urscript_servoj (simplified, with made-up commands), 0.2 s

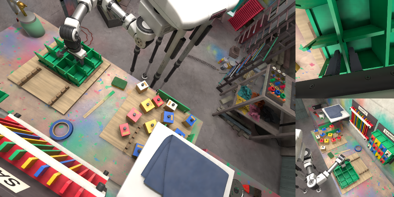R joints 76 102 -81 119 -75 91 22, 641 -102 972, 0 1 -100, 39 -92 -1, 20. Torso joints 615. Base. Camera 748 466 1753, -38 -16 -91, -78 59 22
servoj([1.3221, 1.7831, -1.4182, 2.0744, -1.3017, 1.5934, 0.3772])
rq_move(208)
set_torso([0.615])
set_base([0.000, 0.000, 0.0000])

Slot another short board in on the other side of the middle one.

servoj([1.3169, 1.8324, -1.3447, 2.0365, -1.2258, 1.6431, 0.3675])
set_base([0.000, 0.000, 0.0002])
